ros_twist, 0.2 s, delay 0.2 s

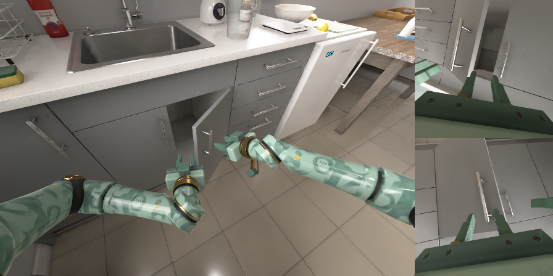R 643 83 687, 45 70 -56, -84 54 1, 42. L 544 190 678, 88 39 -28, -41 91 -2, 34. Camera 261 24 1132, 64 20 -74, 30 -96 0

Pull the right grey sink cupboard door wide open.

right_twist: {linear: {x: 0.059, y: 0.098, z: -0.075}, angular: {x: 0.00, y: 0.00, z: 0.00}}
right_gripper: {position: 0.042}
left_twist: {linear: {x: -0.007, y: 0.014, z: -0.001}, angular: {x: 0.00, y: 0.00, z: 0.00}}
left_gripper: {position: 0.034}
